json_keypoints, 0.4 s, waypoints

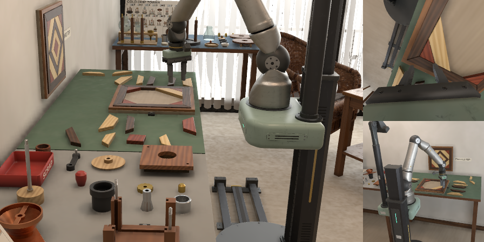R 373 -254 61, -3 -2 -100, 84 54 -4, 49. Base. Camera 370 1724 569, -1 -94 -33, -100 0 3
{"arm": {"points": [377.0, -251.1, 181.2, 343.9, -272.8, 62.7, 402.4, -235.4, 59.9]}, "base": [0.0, 0.0, 0.000]}

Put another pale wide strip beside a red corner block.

{"arm": {"points": [332.4, -373.9, 169.5, 298.0, -376.7, 49.4, 367.3, -370.9, 49.6]}, "base": [0.0, 0.1, 0.000]}
